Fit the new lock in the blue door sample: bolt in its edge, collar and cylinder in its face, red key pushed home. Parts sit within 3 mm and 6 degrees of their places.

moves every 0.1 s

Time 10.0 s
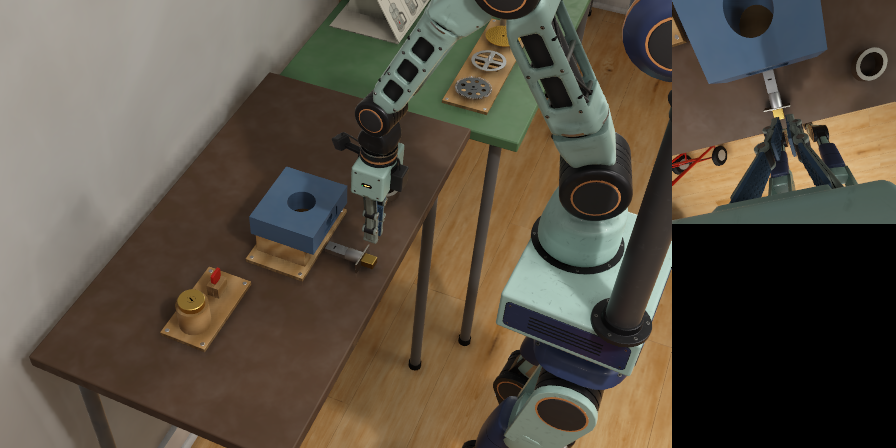C546 R512804539498600501542500591011e552659516

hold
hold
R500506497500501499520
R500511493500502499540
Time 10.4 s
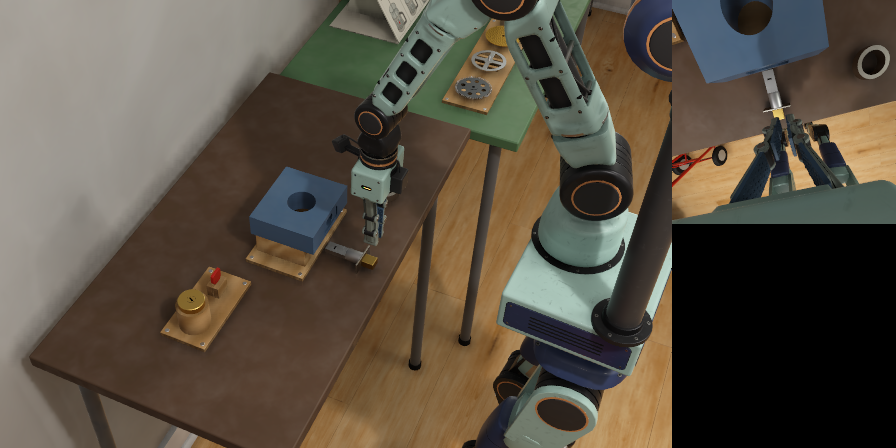C546 R512806538499600501542500591015e551659516

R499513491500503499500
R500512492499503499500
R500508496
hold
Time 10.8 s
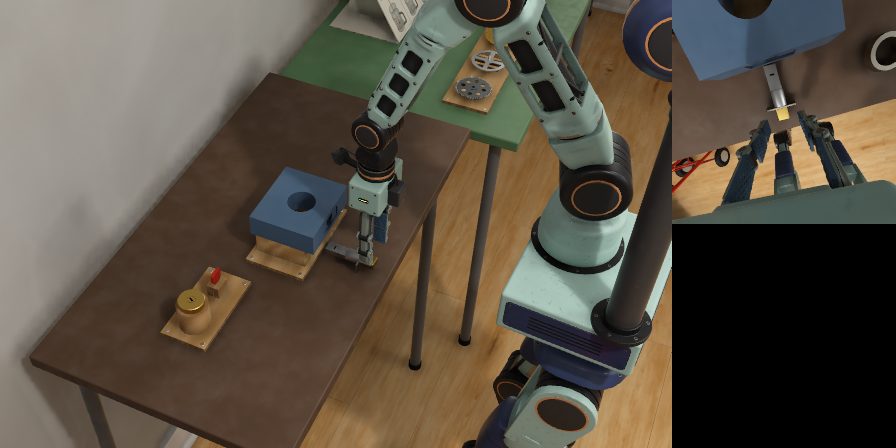C546 R512810535500600500545500589051e547662516

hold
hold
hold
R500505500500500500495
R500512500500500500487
